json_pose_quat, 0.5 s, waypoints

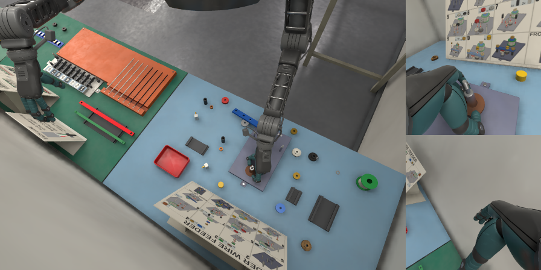R 405 -466 411, 0 0 -100, 100 0 0, 96, tips 15 -12 123, 21 106 124, 4 106 125, -13 107 122. L 494 152 14, 11 -34 -93, -96 -26 -2, 25, tips 16 -19 107, 17 -73 108, 6 -45 63, -10 -42 56. Base. Camera 751 64 974, -40 -12 -91, -6 99 -10
{"right": {"position": [0.405, -0.466, 0.411], "rotation": [0.000, 0.707, 0.707, 0.000], "gripper": 0.096, "thumb": [0.015, -0.012, 0.123], "index": [0.021, 0.106, 0.124], "middle": [0.004, 0.106, 0.125], "ring": [-0.013, 0.107, 0.122]}, "left": {"position": [0.494, 0.152, 0.014], "rotation": [0.104, 0.780, -0.597, 0.153], "gripper": 0.025, "thumb": [0.016, -0.019, 0.107], "index": [0.017, -0.073, 0.108], "middle": [0.006, -0.045, 0.063], "ring": [-0.010, -0.042, 0.056]}, "base": [0.000, 0.000, 0.000]}

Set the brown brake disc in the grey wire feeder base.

{"left": {"position": [0.494, 0.152, 0.011], "gripper": 0.009, "thumb": [0.017, -0.029, 0.105], "index": [0.019, -0.063, 0.104], "middle": [0.006, -0.044, 0.064]}}
